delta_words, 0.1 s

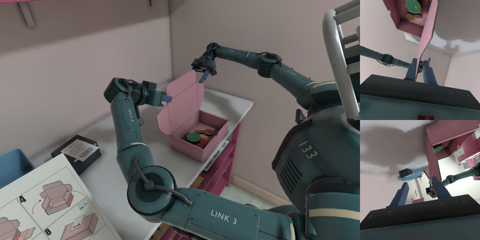R 62 398 874, -49 44 -75, 81 -9 -58, 60. L -59 350 622, 55 49 68, -81 10 58, 17. Base. Camera 1359, -1 58 81, 100 2 0

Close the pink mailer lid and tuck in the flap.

R left 3 down 4 near 4 tipnear 1 L right 18 down 17 away 23 tipaway 0 close 17 B500500500
